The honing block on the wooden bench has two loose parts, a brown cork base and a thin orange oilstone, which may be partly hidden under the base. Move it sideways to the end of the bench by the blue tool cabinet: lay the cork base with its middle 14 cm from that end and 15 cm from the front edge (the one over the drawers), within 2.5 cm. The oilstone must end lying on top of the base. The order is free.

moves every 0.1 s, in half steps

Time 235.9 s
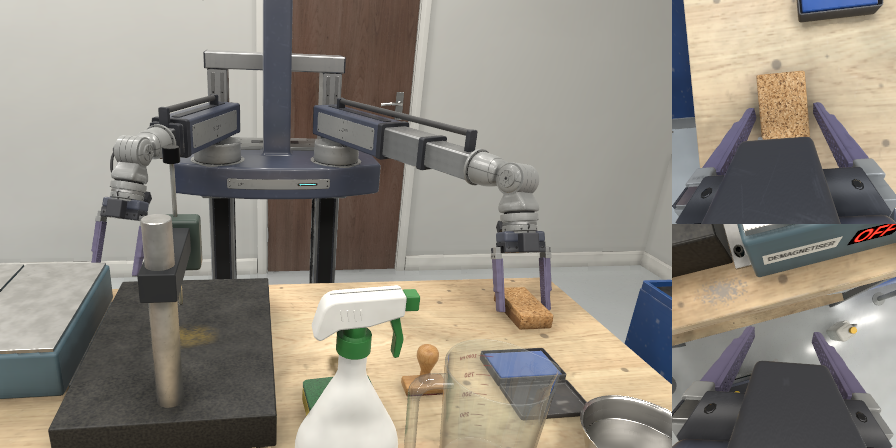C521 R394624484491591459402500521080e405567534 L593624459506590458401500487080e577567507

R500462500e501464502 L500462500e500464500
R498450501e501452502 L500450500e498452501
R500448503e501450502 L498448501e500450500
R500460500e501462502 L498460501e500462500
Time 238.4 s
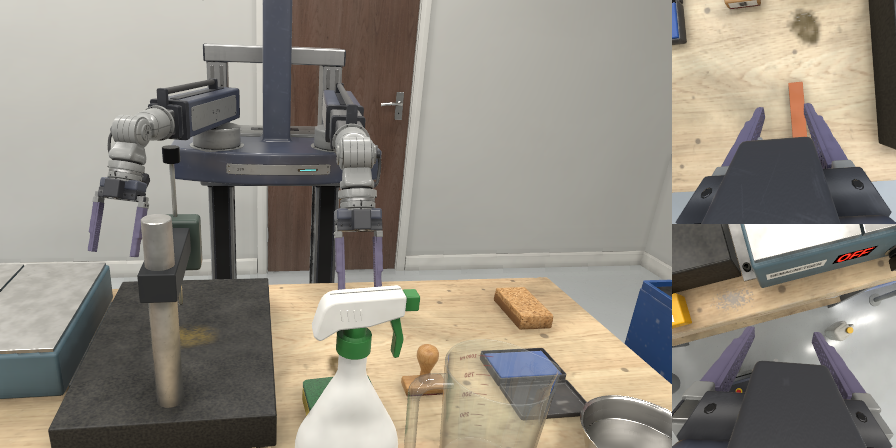C521 R394614484491591459402500521080e405557534 L513614452506590457401500487054e510557504

L459500497
L484498500
L498498501
hold
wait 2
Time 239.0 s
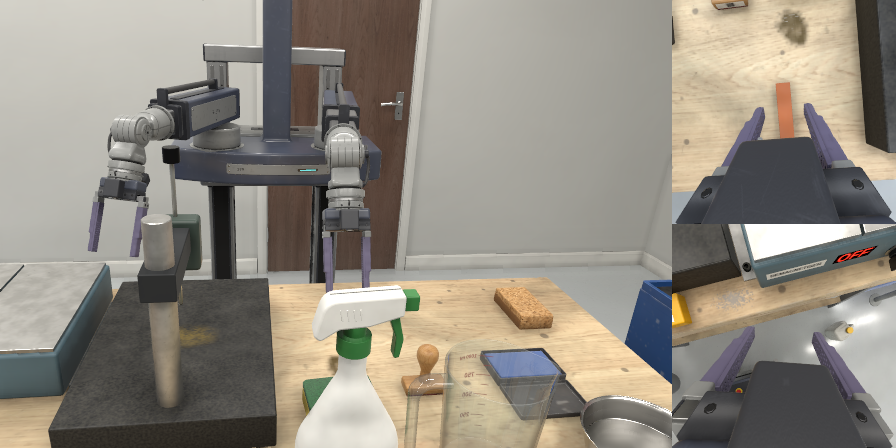C521 R394614484491591459402500521080e405557534 L510614452506590457401500487054e506557504

hold
L503498500
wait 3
L501500502
R501508502e501510502 L501510502e500510500
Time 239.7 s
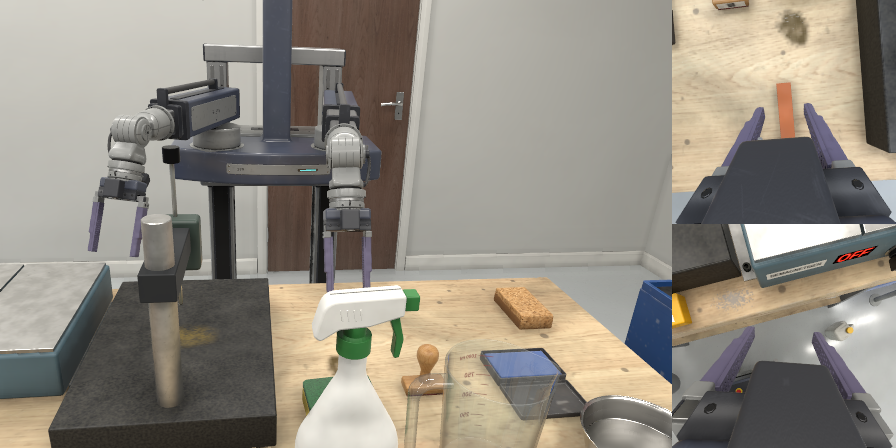C521 R394614484491591459402500521080e405557534 L510614452506590457401500487054e506557504

R501524502e501528502 L501526502e500528500
R500542500e502542499 L500544500e499542498
R500550500e500550497 L500550500e499550498
R500548500e500550500 L500548500e499550498
